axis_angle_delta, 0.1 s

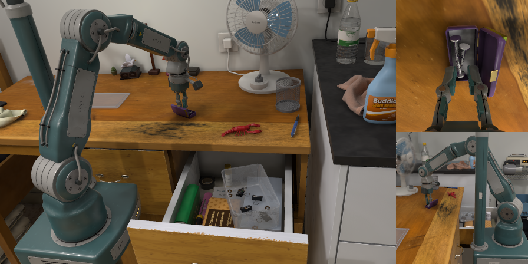R 213 467 960, -2 -4 -100, -49 -87 4, 14. Camera 559 -594 1514, -23 82 -51, 97 21 -11

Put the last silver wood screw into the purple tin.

position: 0.1 0.0 1.0
